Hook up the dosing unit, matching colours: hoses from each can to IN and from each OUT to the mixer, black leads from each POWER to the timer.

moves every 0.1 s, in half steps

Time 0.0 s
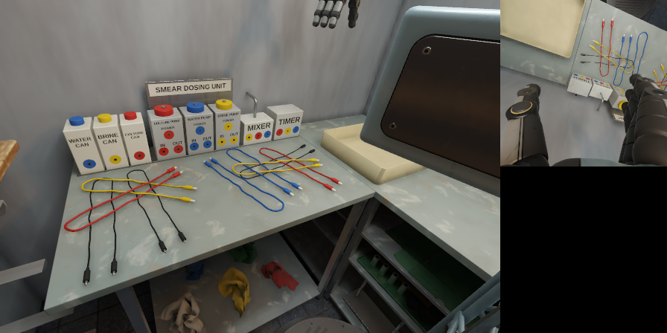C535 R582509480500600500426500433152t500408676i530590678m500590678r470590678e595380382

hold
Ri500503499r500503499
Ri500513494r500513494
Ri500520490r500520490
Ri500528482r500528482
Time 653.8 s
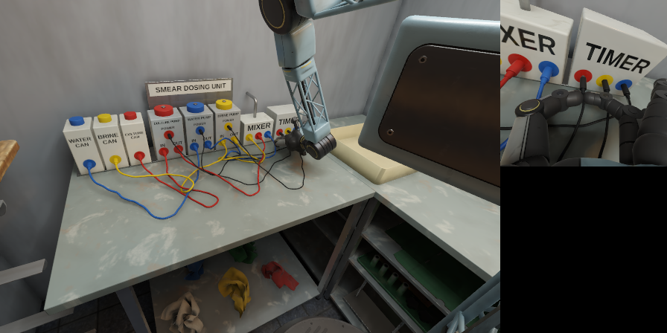C535 R554627492469536588588476541000t500487658i530620661m500509660r470619662e528499410

R497494510m500477485r500492506
R494496513t500515490i500496503m500477484r500493505
R490496520m500476483r500492505
R488496526
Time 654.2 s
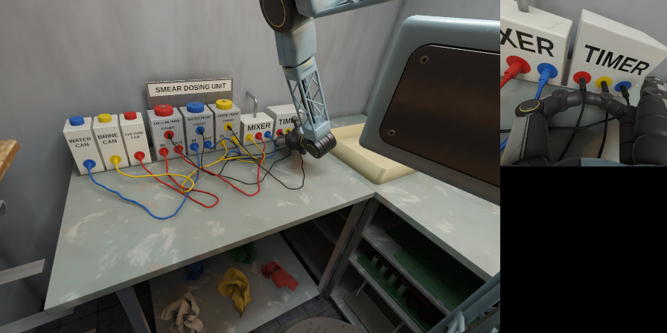C535 R554626493469536588588476541000t500487658i530610669m500510660r470611667e528498410

R488494528t500516490i500503497m500474483r500494503
R487494523
R489496522t500517490i500503498m500473482r500497502
R491500524e498504499
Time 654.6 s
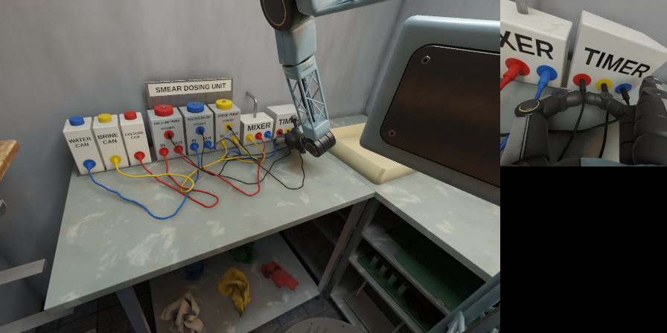C535 R554626494469536588588476541000t500487658i530609670m500510660r470605670e528497411

R490500526t500518489i500504497m500472481r500498501e495508496
R488496526e498500499
Rt500518488m500471479r500498501
Rt500519488i500498501
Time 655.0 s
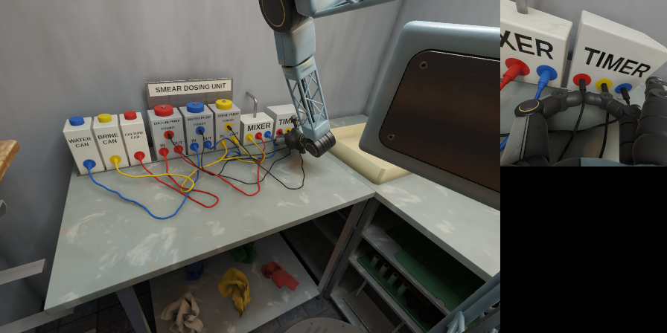C535 R554626494469536588588476541000t500487657i530612667m500510660r470603672e527498410

R491498522i500496503m500470478r500498501
R494498515
R495500511t500520487i500496502m500469477r500498501
R495500511i500500499
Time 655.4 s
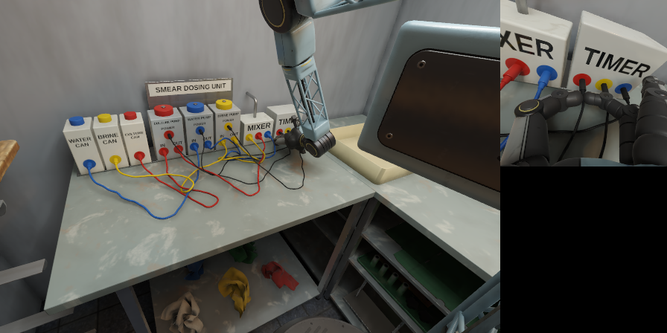C535 R554626494469536588588476541000t500487658i530608670m500510660r470601673e528498410

Rt500521486i500500499m500468476r500498501
Ri500496502m500468475
Rt500522485i500492505m500467474r500498502
R496500507t500519487i500495503m500470478r500501500
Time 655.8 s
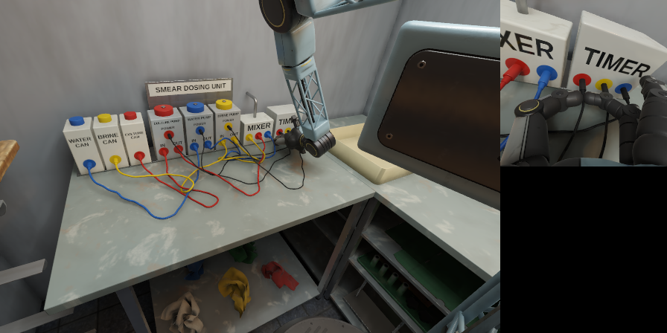C535 R554626494469536588588476541000t500487658i530603672m500510660r470601673e528498410

R499500502t500509494i500507495m500484489r500511494
R500500500t500497499i500516489m500502498r500518488
Rt500493500i500516489m500509500r500522485
R500500500t500492501i500513491m500511501
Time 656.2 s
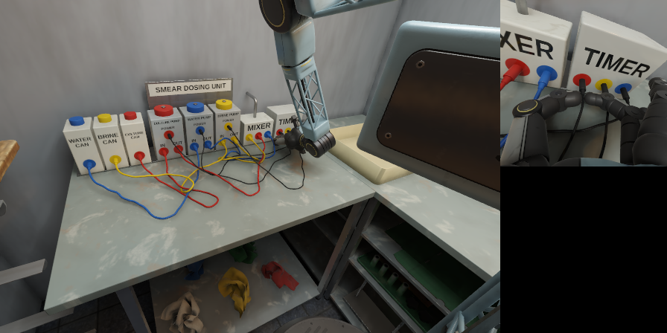C535 R554626494469536588588476541007t500484657i530617663m500514659r470620661e528498410

R501498498t500492501i500509493m500510501
R501490490t500493501m500504501
R502478480i500502498m500501500
R507466471i500503497m500499500
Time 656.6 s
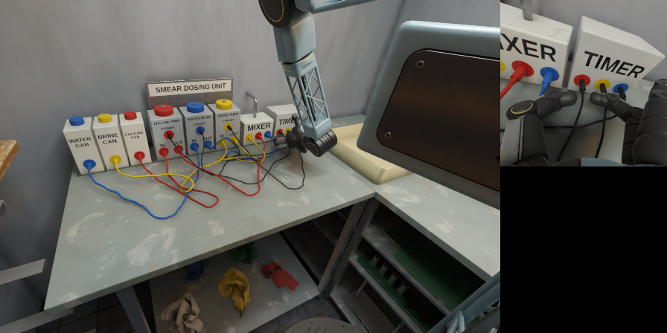C535 R554623491469536588588476540020t500477658i530622660m500520660r470624657e527495410

R511456464t500501500
R515458463t500503500m500499500
R516464465m500499500e489476495
R514474475
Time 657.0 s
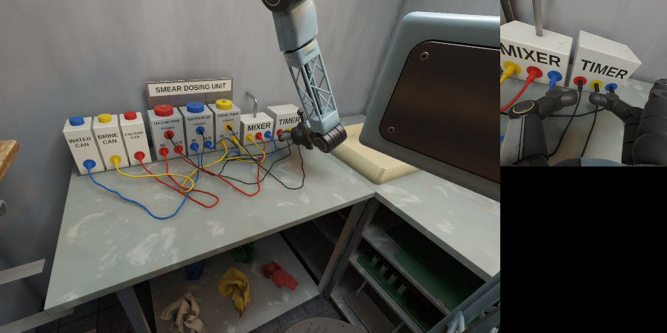C535 R557615484469536588588476540018t500478658i530622659m500519660r470624657e524488410

R508486486
R504496493
hold
hold
hold
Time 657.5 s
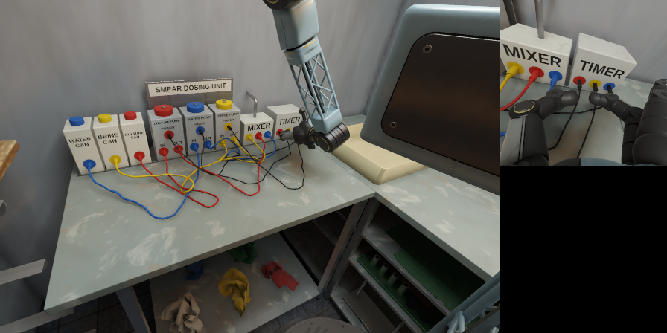C535 R558613482469536588588476540016t500479658i530622659m500519660r470624657e524487410

R508484481t500496500m500504500
R518466461t500493500m500507500
R524452447t500490500m500510500e492468498
R526448439t500488501m500512500e489472495
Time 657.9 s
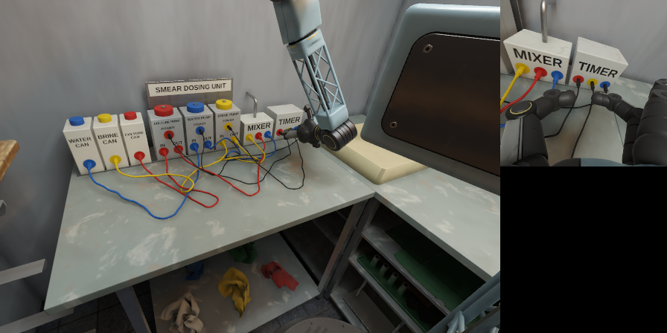C535 R561607475470536588588476540028t500474658i530622659m500525660r470624657e523482409

R527446437t500488503m500512503e491472495
R527444435t500487508m500512508e496470499
R529444436t500491507m500509508e498472501
R529444436t500495505
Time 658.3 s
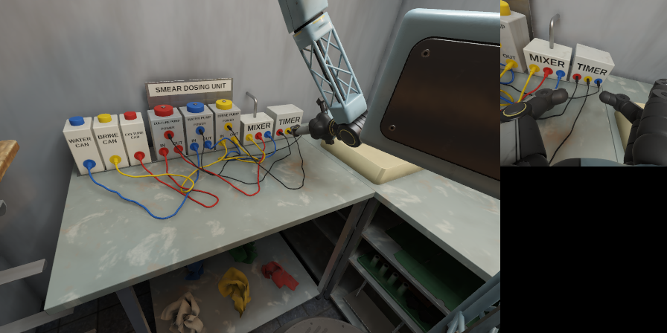C535 R567595460470536588588476540056t500460664i530622659m500539667r470624657e521475408

R529444436
R529446438m500500501e500482500
R525452445e502488501
R517462455e504494501
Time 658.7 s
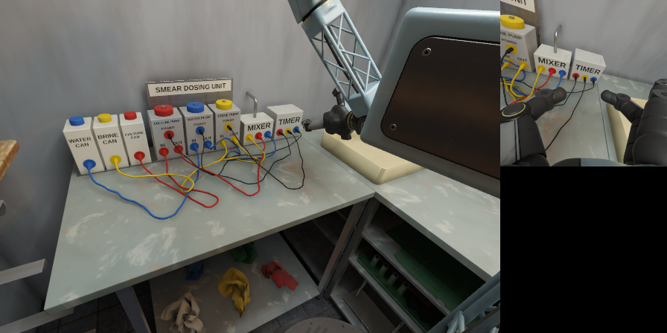C535 R573583447470536588588476540060t500458667i530622659m500541669r470624657e521470408

R512476472t500499500
R508488486
hold
hold
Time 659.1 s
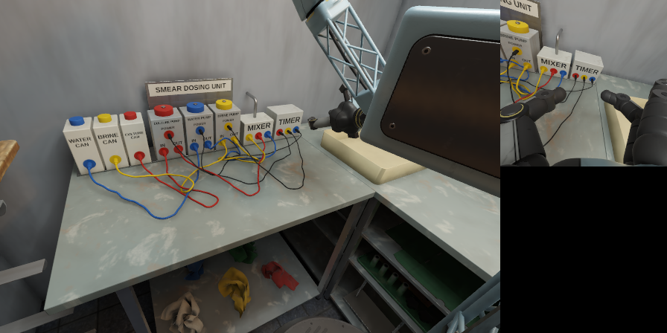C535 R575579443469536588588476540060t500457667i530622659m500541669r470624657e522469409

hold
hold
hold
hold
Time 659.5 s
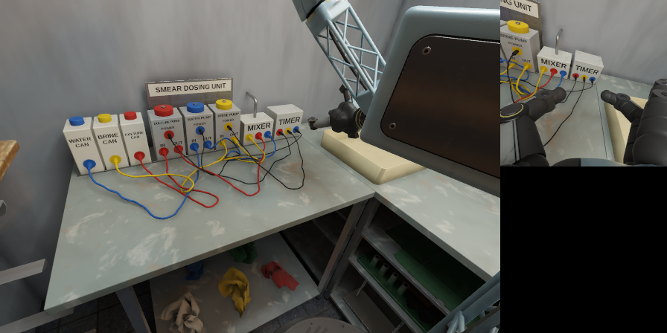C535 R575580443469536588588476540060t500457667i530622659m500541669r470624657e522470409

hold
hold
hold
hold
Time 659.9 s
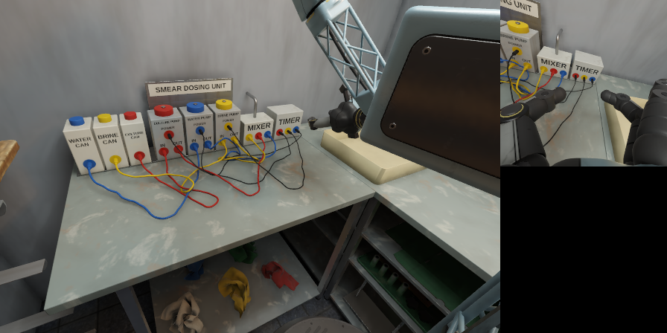C535 R575580443469536588588476540060t500457667i530622659m500541669r470624657e522470409

done
